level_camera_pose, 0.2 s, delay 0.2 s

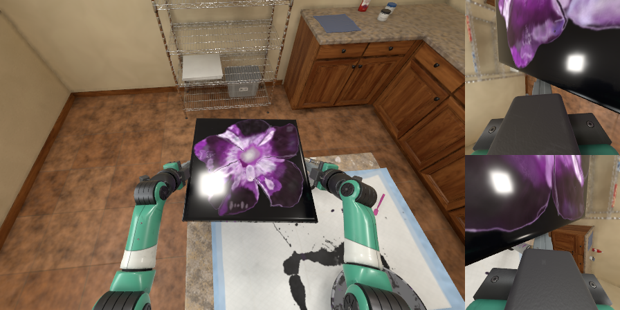R 265 617 353, -17 67 73, 19 -70 69, 0. L -156 615 353, 17 67 73, 18 70 -69, 0. Base. Head 0 57. Camera 1783, 0 84 54, 100 0 0
R566654338483567573519430569000 L461654338517567573518570431000 B500500500 E500500

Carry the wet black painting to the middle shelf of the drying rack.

R564654339482566572519430569000 L463653339518566573518570431000 B508504517
